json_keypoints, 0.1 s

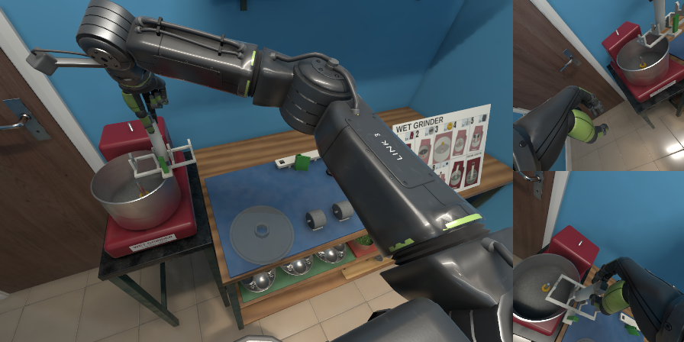R 584 51 350, -1 0 -100, 100 -3 -1, 18, tips 15 30 124, 25 63 125, 6 64 124, -10 43 56, -22 42 51. L 382 357 324, -1 -1 -100, -100 1 1, 21, tips 15 -29 125, 24 -64 125, 6 -65 125, -10 -40 66, -22 -39 59. Base. Head -21 45. Camera 99 -26 626, 66 -25 -71, -35 -94 0
{"right": {"points": [585.3, 50.9, 470.2, 564.9, 51.8, 350.4, 603.3, 50.8, 350.0], "thumb": [15.1, 30.3, 123.7], "index": [24.7, 63.3, 125.3], "middle": [6.4, 64.1, 124.4], "ring": [-10.3, 43.1, 55.9], "little": [-21.8, 41.6, 50.5]}, "left": {"points": [382.8, 357.8, 444.4, 361.6, 356.9, 324.5, 402.2, 356.7, 324.2], "thumb": [14.9, -28.9, 124.5], "index": [23.6, -64.3, 125.5], "middle": [6.2, -64.6, 125.0], "ring": [-10.1, -40.2, 65.8], "little": [-21.7, -39.5, 59.0]}, "base": [0.0, 0.0, 0.000], "head": [-0.361, 0.785]}

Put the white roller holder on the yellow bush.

{"right": {"points": [590.0, 101.9, 468.9, 577.9, 103.1, 348.9, 601.1, 102.5, 348.8], "thumb": [19.0, 57.2, 112.8], "index": [21.5, 47.4, 119.4], "middle": [5.9, 52.9, 119.4], "ring": [-10.5, 43.3, 55.8], "little": [-21.0, 40.8, 51.2]}, "left": {"points": [382.7, 357.9, 444.3, 361.6, 357.0, 324.5, 402.2, 356.8, 324.2], "thumb": [15.0, -29.0, 124.5], "middle": [6.2, -65.2, 124.9], "ring": [-10.1, -40.2, 65.7], "little": [-21.2, -39.5, 59.1]}, "base": [-0.1, 0.0, 0.000], "head": [-0.359, 0.785]}
